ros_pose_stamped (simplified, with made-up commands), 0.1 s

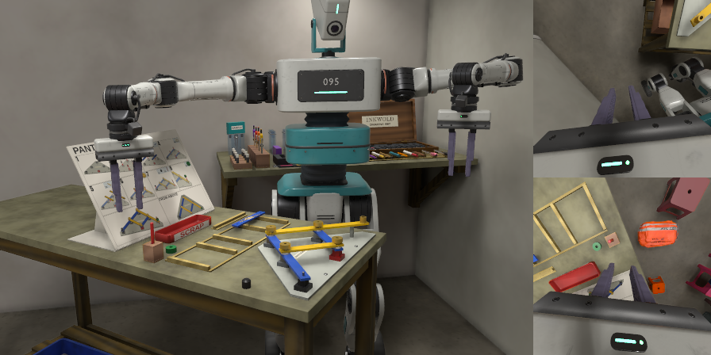R 512 -534 131, 0 0 -100, 47 -89 0, 37. L 351 328 168, 0 0 -100, -32 -95 0, 31. Base. Camera 1601 -176 435, -98 -2 -22, -1 100 -2
right_pose: {position: {x: 0.5121, y: -0.5335, z: 0.1308}, orientation: {x: 0.971, y: 0.240, z: -0.002, w: 0.000}}
right_gripper: {position: 0.0368}
left_pose: {position: {x: 0.3513, y: 0.3281, z: 0.1677}, orientation: {x: 0.987, y: -0.162, z: 0.000, w: 0.001}}
left_gripper: {position: 0.0312}
base: {forward: 0.0000, left: 0.0000, turn_left: 0.000}

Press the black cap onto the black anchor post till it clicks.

right_pose: {position: {x: 0.5119, y: -0.5332, z: 0.1309}, orientation: {x: 0.971, y: 0.239, z: -0.002, w: 0.002}}
left_pose: {position: {x: 0.3511, y: 0.3283, z: 0.1675}, orientation: {x: 0.987, y: -0.162, z: 0.000, w: 0.001}}
